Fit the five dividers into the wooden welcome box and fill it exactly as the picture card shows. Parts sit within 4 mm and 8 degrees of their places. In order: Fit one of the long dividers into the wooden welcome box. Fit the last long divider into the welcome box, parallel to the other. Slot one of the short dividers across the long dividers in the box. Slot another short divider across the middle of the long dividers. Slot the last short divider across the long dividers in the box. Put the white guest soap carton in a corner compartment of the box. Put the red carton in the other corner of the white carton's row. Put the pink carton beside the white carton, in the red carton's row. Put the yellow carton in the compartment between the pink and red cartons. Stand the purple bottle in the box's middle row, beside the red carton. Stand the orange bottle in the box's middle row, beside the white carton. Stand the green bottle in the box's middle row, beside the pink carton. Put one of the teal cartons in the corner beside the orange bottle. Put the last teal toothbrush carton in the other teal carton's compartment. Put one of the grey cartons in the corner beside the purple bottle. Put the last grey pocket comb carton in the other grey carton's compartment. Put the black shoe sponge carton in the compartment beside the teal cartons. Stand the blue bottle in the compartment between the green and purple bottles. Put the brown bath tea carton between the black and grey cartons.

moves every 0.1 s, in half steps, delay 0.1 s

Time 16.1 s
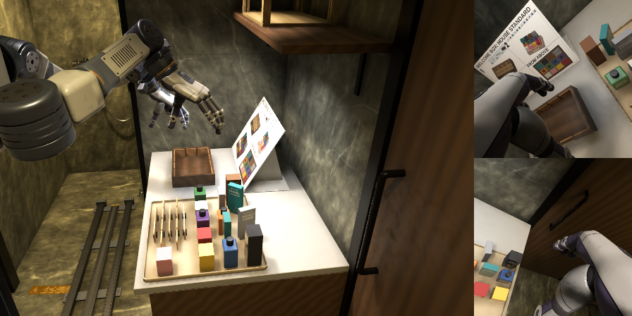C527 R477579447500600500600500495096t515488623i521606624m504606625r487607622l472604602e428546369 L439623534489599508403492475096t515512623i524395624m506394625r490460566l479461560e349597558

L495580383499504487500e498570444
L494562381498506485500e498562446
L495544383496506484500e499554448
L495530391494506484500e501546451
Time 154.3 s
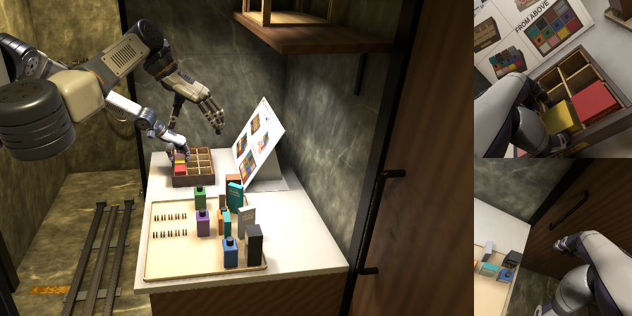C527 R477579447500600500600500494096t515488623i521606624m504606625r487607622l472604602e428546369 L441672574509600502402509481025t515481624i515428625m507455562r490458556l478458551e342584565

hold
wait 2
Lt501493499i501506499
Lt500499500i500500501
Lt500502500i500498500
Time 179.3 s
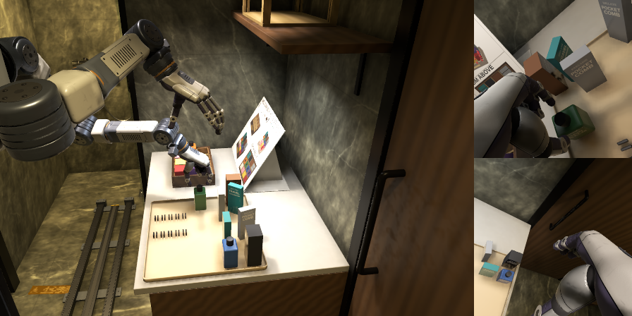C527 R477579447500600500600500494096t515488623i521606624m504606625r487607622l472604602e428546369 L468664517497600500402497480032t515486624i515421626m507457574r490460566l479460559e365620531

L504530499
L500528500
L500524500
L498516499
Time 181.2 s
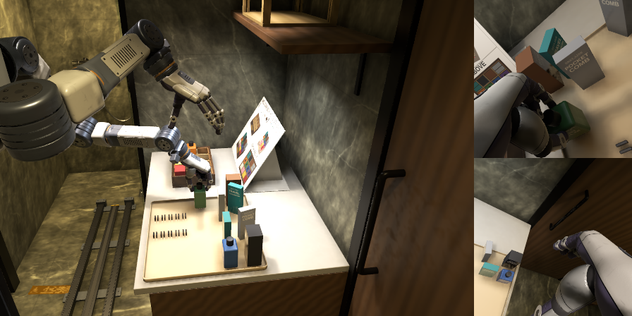C527 R477579447500600500600500495096t515488623i521606624m504606625r487607622l472604602e428546369 L468666517497600500402497480023t515480624i515429625m507456570r490460562l479460556e365620531

L496412524t501478495m500500497r500500497l500500498
L490418547
L483436572m500500497r500499497l500499498
L479454590
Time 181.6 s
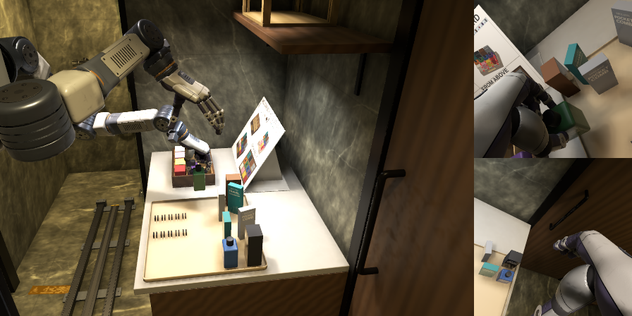C527 R477579447500600500600500494096t515488623i521606624m504606625r487607622l472604602e428546369 L466650525497600500402497480023t515480624i515429625m507456566r490460559l479460554e364615539

L474466601m500500497r500499498l500499498
L475472605
L474474607m500499498r499499498l500499498
L474476607
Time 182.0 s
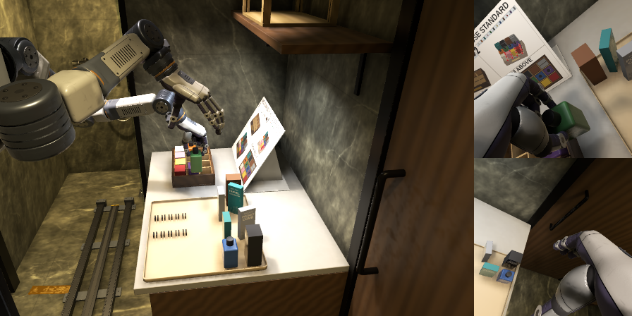C527 R477579447500600500600500495096t515488623i521606624m504606625r487607622l472604602e428546369 L461644546497600499402497480023t515480624i515429625m507456563r490459557l478459552e357607549

L475476605
L474476607r500498499
L475476605
L476476607
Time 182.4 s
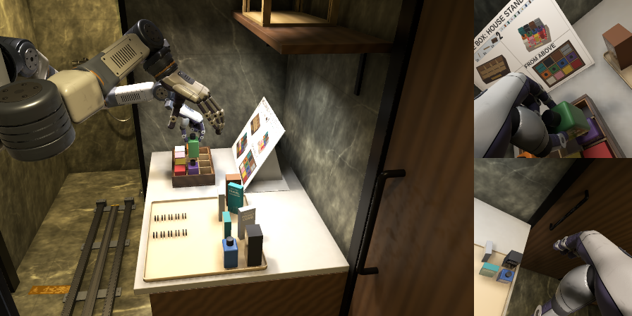C527 R477579447500600500600500495096t515488623i521606624m504606625r487607622l472604602e428546369 L456640567497600499402497480023t515480624i515429625m507455563r490457556l478458551e352600556

L477480606
L476492601
L480512586
L484540562
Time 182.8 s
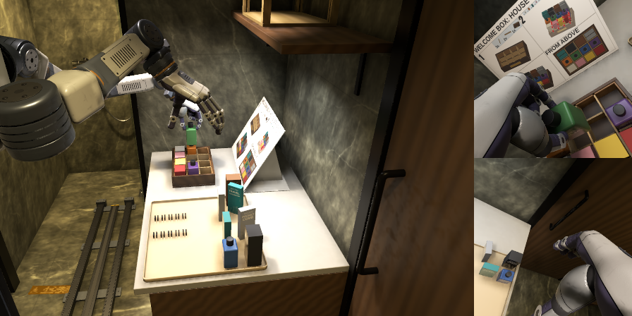C527 R477579447500600500600500495096t515488623i521606624m504606625r487607622l472604602e428546369 L452638587497600499402497480023t515480624i515429625m507455563r490457555l478458550e351595559

L491556535501502498500
L496558514
L499540504
hold
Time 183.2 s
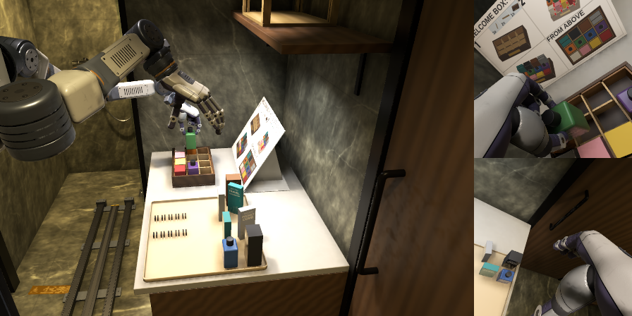C527 R477579447500600500600500494096t515488623i521606624m504606625r487607622l472604602e428546369 L451649591498600499402498481023t515480624i515429625m507455563r490457555l478458550e352598557

hold
L501498498
hold
L500502500
L502514501499498502500
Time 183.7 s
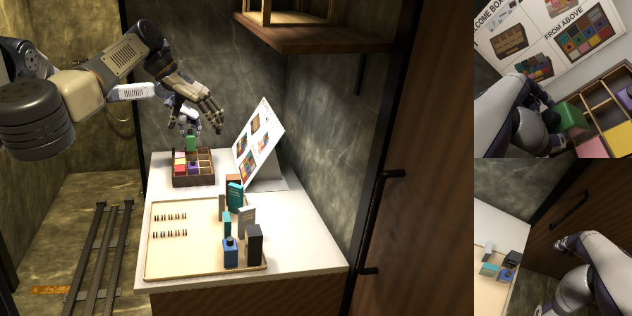C527 R477579447500600500600500494096t515488623i521606624m504606625r487607622l472604602e428546369 L450649591498600499402498481023t515480624i515429625m507455563r490457555l478458550e352598557

L502530501499496504500
L502540501
L502540501
L500526500
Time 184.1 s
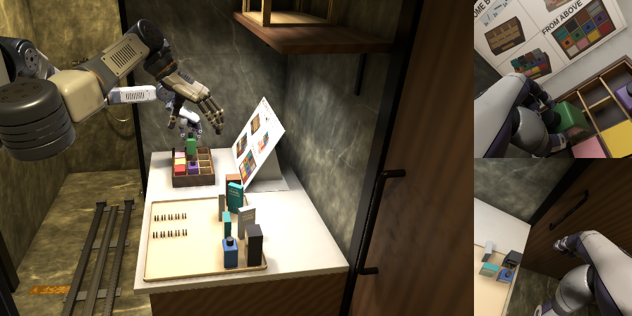C527 R477579447500600500600500494096t515488623i521606624m504606625r487607622l472604602e428546369 L451655591496600499402496479023t515480624i515429625m507455563r490457555l478458550e354600555

hold
hold
hold
hold
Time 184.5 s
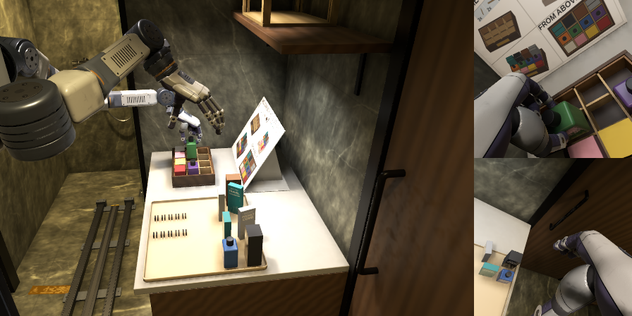C527 R477579447500600500600500495096t515488623i521606624m504606625r487607622l472604602e428546369 L451658591496600499402496479023t515480624i515429625m507455563r490457555l478458550e355601555

L500508500
L500518500
L500528500
L500532500
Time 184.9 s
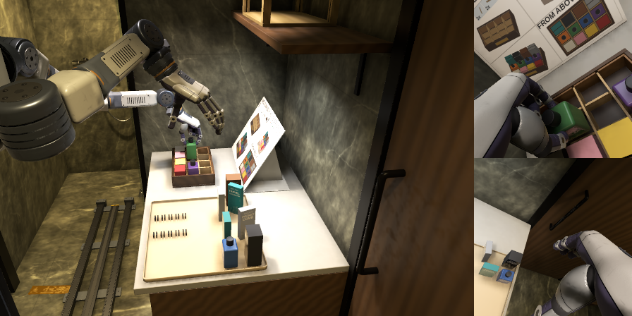C527 R477579447500600500600500495096t515488623i521606624m504606625r487607622l472604602e428546369 L451660591496600499402496479023t515480624i515429625m507455563r490457555l478458550e355602554

L500538500
L501540498
L500532500t503477494i503521494
L500524500
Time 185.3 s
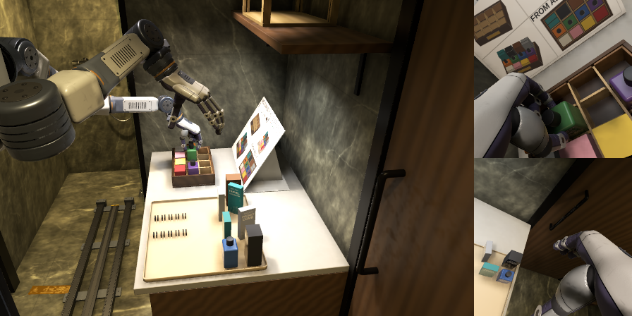C527 R477579447500600500600500494096t515488623i521606624m504606625r487607622l472604602e428546369 L451668591496600499402496479023t515480624i515429625m507455563r490457555l478458550e357604552

hold
hold
hold
L498500499t501483496i501516496
Lt500494499i500506499
